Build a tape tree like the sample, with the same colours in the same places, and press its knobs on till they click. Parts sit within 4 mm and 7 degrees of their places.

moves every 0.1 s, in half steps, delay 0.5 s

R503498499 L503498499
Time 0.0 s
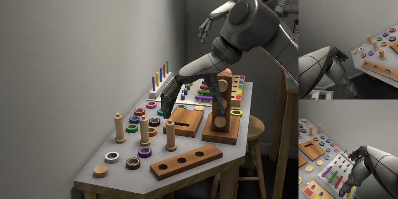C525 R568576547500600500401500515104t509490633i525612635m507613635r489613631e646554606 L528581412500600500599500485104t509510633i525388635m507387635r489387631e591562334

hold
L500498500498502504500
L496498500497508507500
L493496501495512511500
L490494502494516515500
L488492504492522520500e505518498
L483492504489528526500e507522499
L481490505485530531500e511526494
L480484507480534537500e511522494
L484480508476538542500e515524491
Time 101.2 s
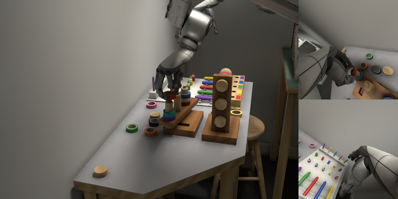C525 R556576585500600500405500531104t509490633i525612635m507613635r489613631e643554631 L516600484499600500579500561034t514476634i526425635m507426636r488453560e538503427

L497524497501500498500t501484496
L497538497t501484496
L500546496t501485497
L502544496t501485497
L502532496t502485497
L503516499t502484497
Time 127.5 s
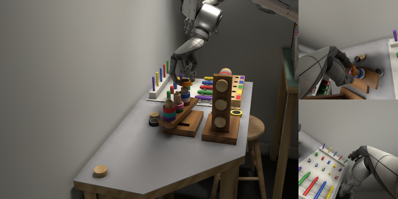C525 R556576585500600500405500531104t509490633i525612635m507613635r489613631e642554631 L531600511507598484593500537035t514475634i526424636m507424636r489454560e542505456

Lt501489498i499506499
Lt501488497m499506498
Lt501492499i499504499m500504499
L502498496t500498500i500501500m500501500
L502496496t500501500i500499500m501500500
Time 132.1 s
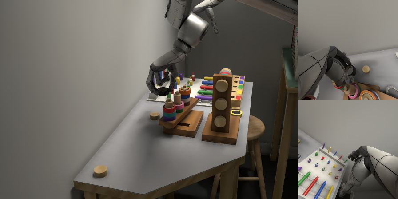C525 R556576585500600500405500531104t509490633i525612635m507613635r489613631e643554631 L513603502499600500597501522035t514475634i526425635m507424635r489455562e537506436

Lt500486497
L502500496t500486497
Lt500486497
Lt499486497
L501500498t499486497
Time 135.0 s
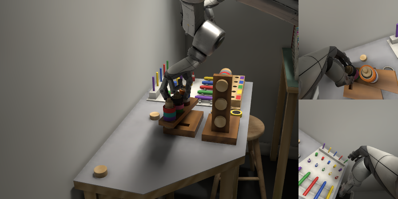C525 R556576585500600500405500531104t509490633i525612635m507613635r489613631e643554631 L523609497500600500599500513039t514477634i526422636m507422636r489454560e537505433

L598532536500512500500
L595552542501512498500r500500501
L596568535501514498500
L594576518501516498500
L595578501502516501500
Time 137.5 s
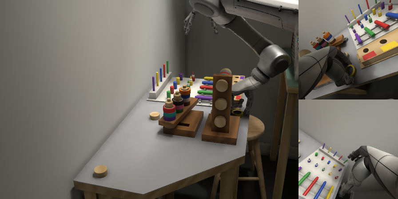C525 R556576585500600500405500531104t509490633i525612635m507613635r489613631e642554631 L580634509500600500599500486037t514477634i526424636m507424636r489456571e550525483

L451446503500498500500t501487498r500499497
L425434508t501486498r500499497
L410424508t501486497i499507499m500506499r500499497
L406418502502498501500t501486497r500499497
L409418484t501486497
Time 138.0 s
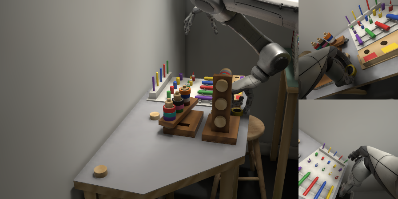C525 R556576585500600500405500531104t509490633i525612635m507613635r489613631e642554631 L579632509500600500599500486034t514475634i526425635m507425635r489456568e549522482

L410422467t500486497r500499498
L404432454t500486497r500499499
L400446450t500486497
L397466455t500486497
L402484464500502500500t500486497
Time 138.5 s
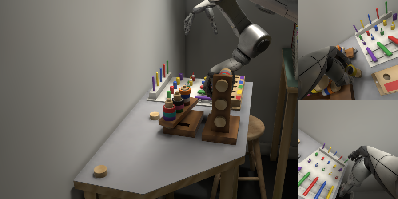C525 R556576585500600500405500531104t509490633i525612635m507613635r489613631e642554631 L560614511500600500599500487034t514476634i526425635m507425635r489455562e544505462

L426498476t500486497e493510454
L457506484t500486497
L483506493t500486497
L495504496t500486497
L501502498t500486497
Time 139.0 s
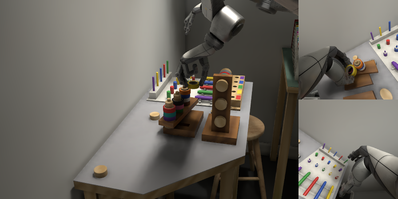C525 R556576585500600500405500531104t509490633i525612635m507613635r489613631e643554631 L535599501500600500599500487034t514476634i526425636m507425635r489453560e542495432

Lt500486497
Lt500486497
Lt500486497
L502502496t500486497
L500516496499500502500t500486497
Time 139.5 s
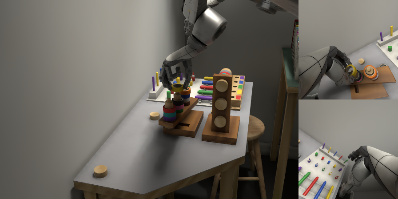C525 R556576585500600500405500531104t509490633i525612635m507613635r489613631e643554631 L524600497500600500599500486034t514476634i526425636m507425635r489453560e541497425

L500532496t500486497
L500540496t500486497
L500536496t500486497
L502522496t500486497
Lt500486497
Lt500486497
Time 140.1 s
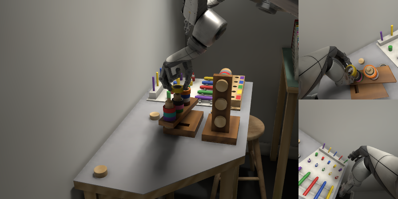C525 R556576585500600500405500531104t509490633i525612635m507613635r489613631e643554631 L524601497499600500599501486034t514476634i526425636m507425635r489453560e540498425

Lt500486497
Lt500486497
Rr500499500 Lt500486497
Rr499479500 Lt500486497
Ri501500500r499445485 Lt500486497
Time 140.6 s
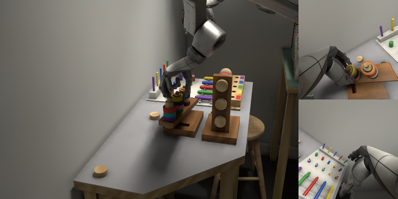C525 R556576585500600500405500531104t509490633i525612635m507613635r489613631e643554631 L523609497499600500599501486034t514475634i526425636m507425635r489453560e538502428

Rr500438458 Lt500486497
Rr501459444 Lt500486497
Rr502486459 Lt500486497
Lt500486497
Rr501500495 Lt500486497
R500500494t501504501i500498501m500498500r500500498 Lt500490498i499506499m500505499
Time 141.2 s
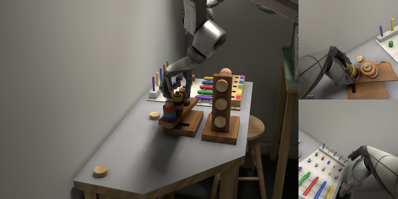C525 R556576585500600500405500531104t509490633i525612635m507613635r487570623e643554631 L523609497499600500599501486034t514475634i526425636m507425635r489453560e538502428

R494510482500496500500t501507501i500494501m500495500 L501498498t500497500i500502500m500502500
R488524467500490500500t501509500i500491500m500492500 L501496498t500501500i500499500m500499500
R477542445500482500500t502510500i500492499m500490500
R467558428500476500500t502510500m500489500 L502494496i500499500
R462568415500472500500t502510500i500495499m500489500 L502478496t500501500i500499500m500499500
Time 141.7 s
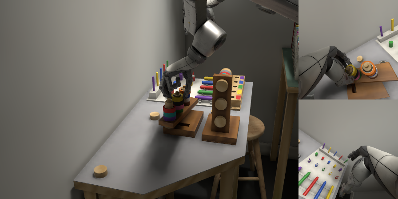C525 R556576585500600500405500531104t509490633i526612635m507613635r490543572e643554631 L523609497499600500599501486034t514475634i526425636m507425636r489453560e538502428

R461572410500470500500t502510500i500493500m500490500 L498464490t500503500i500497500m500497500
R462572409499470502500t502509500i500490500m500490500e439566464 L490464468502502501500t499506500i500493500m500492500r500501503
R462572409499472502500t501504500i500490500m500495500e441568460 L478472439t499506500i500493500m500492500r500501506
R461570406499472502500t500503500i500495500m500495500e440562456 L467476406500504500500r500501506e518486399
R459568405499470502500t500499500i500499500m500499500e444556453 L461476384t500501500r500501506e529488378
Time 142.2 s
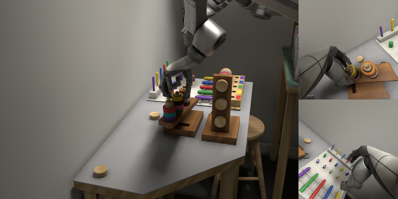C525 R550586573501600500401501517078t511505634i526600635m506599635r489543571e635560628 L523608497499600500599501486038t514477634i526423636m507424636r489453560e538502428

R459570407499470502500t501512499i500495500m500493499r500500499e447554450 L462476372r500502505e539494365
R461572412501472503500t500501500i500499500m500499500r500501500e451554447 L465476371500502500500e548502364
R465572418499472502500t500506500i500496500m500496500 L467478371498504499500r500501502e556506370
R467572428499474502500t499496500i500501500m500502500r500500501 L464478372
R477558451499480502500i500500501 L463478374500502500500e568536372
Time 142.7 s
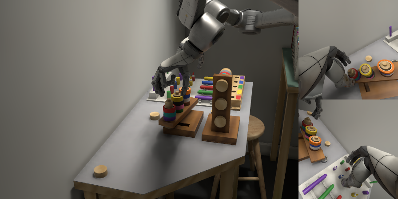C525 R540605550501600500400501491056t513515634i526588635m506587635r489543571e619576619 L518600483499600500599501484052t513484634i526415636m507415636r489455566e542497412

R486540470499488502500i500501500 L463476374500502500500e572548378
R495522487499494502500 L464476377498504499500
R500510496 L466476384
L466478388500502500500
L467478391500502500500
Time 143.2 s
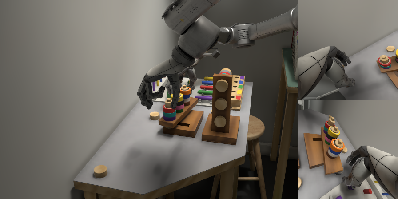C525 R530624529500600500406501467049t513519634i526585635m506584635r489544572e607588606 L508594450499600500598501482052t513484634i526415636m507415636r489457571e556498377

L467478391500504500500
R502498501500498500500 L469478396
L476482416
L485488442497502501500
L493492471
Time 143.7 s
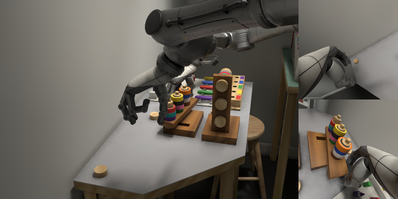C525 R529628526500600500407500463052t513517634i526585635m506585635r489543572e606591603 L500589422500600500598500480052t513484634i526415636m507415636r489457571e575509351

hold
hold
hold
hold
hold
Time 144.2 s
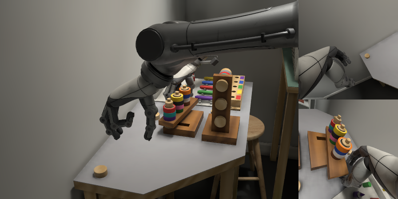C525 R529628526500600500407500462052t513517634i526585635m506585635r489543572e606591603 L492585397500600500597500477052t513484634i526415636m507415636r489457571e586515342

R504496502 L504496506
L506496507
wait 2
R502510501498502499500t500501500i500499500
R502524501t501504500i500496500m500496500
R504530502t501508500i500492500m500493500
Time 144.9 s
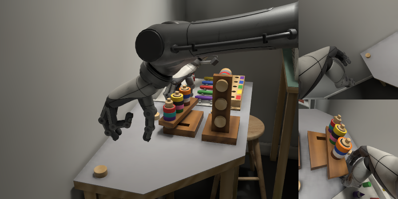C525 R529628526500600500407500462053t513517634i526585635m506585635r489543572e606591603 L492585397500600500597500477052t513484634i526415636m507415636r489457571e586516342

R504524502t502510500i500490500m500490500
R502514501t500503500i500495500m500496500
Rt500497500i500499500m500496500
Rt500502500i500498500m501500500r500500499
Rt501509498i499496499m500497499r500500497
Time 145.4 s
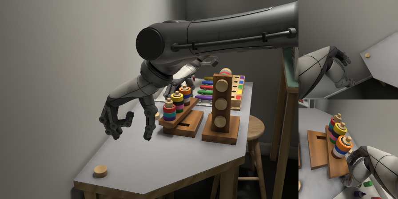C525 R529630526500600500407500463050t513518634i526584635m506584635r489543572e606592603 L492585397500600500597500477052t513484634i526415636m507415636r489457571e586516342

R504494502t501515497i499493498m500495498r500500497
R501490503t501513497r500500497
R492488510t500512498i499491499m500494499r500500497
R482488516t500512498r500500497
R482476518t500512498r500500497
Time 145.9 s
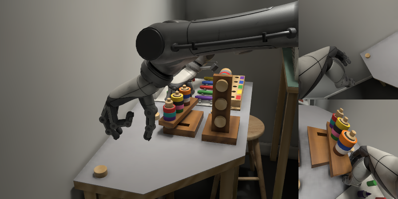C525 R529634526500600500407500463038t514522634i526577636m506576635r489543572e607594602 L492585397500600500597500477052t513484634i526415636m507415636r489457571e586516342

R484462508t500513497i499493498m500495498r500501497e484486496
R477448488500498500500t500513497r500501497
R464440466500496500500t500513497r500501497
R458428444t500513497
R457422426501498503500t500513498r500501498
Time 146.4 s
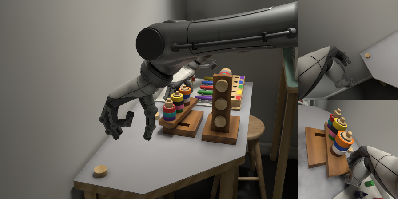C525 R527632528500600500407500463035t514525634i525576636m507575635r489544566e607592603 L492585397500600500597500477052t513484634i526415636m507415636r489457571e586516342

R464420416t500513498e424460434
R471422412t500513497r500502499e428460429
R486432410500502500500t500513497e437464428
R499444409t500513497
R513464406499502502500t500513497
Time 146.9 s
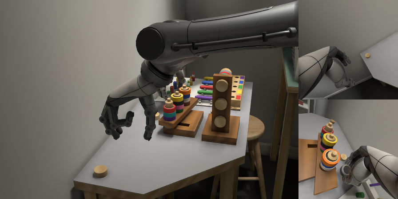C525 R520621524501600500408500461034t514525634i525576635m507575635r489545562e596586598 L492585397500600500597500477052t513484634i526415636m507415636r489457571e586516342

R522480412499502502500t500513497
R521494433t500513497
R514502460t500513497
R507506483t499513497
R503504497t499513497
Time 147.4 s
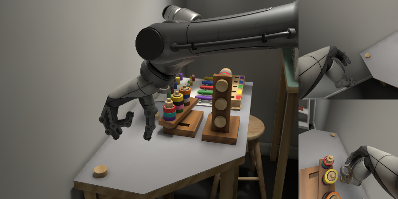C525 R512601499501600500408501462034t514525634i525576635m507575635r489547560e579575580 L492585397500600500597500477052t513484634i526415636m507415636r489457571e586516342

Rt499513497
Rt499513498
Rt499513498
Rt499513497
R502502501t499513497e500510494
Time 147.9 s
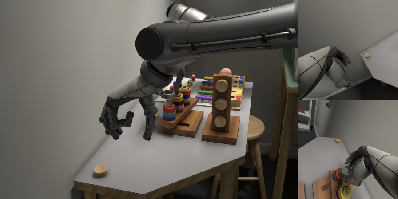C525 R516600484500600500407500462034t514525634i525576635m507575635r489547560e574573571 L492585397500600500597500477052t513484634i526415636m507415636r489457571e586516342

R502516501498502499500t499513497
R503530499t499513497
R502538501498500499500t499513497
R502534501t499513497
R502522501t499513497
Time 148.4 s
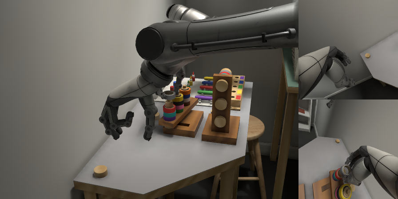C525 R516600484500600500407500462035t514525634i525576635m507575635r489547560e574573571 L492585397500600500597500477052t513484634i526415636m507415636r489457571e586516342

Rt499513497
Rt499513497i500493499m500495499
Rt499513497
Rt499510498i500495499m500496499
Rt500503499i499498499m500498499
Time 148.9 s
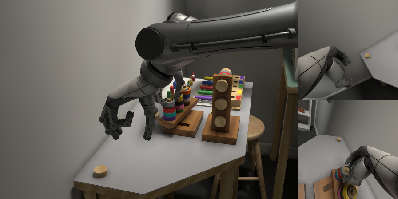C525 R516607484501600499407500463034t514525634i525576635m507575635r489547560e576578571 L492585397500600500597500477052t513484634i526415636m507415636r489457571e586516342

R503496503t500499500i499500500m500500499
Ri499501500m500501500
R502492501t500499500
R502478501i500501500m500501500
R498466504500502500500t500497500i500503500m500503500e492486492
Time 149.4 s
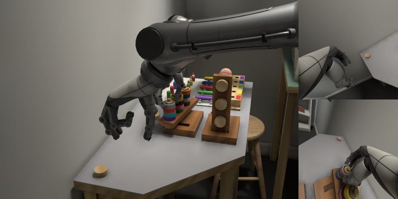C525 R516609484501600499407500463035t514525634i526576636m507575635r489547560e576579571 L492585397500600500597500477052t513484634i526415636m507415636r489457571e586516342

R484472517500506500500t499495500i500506500m500506500r500499503e495490496
R466486529500512500500t499496500r500497506
R455504542500518500500r500497507
R453522552502522501500r500498507
R461548562502530501500m500501500
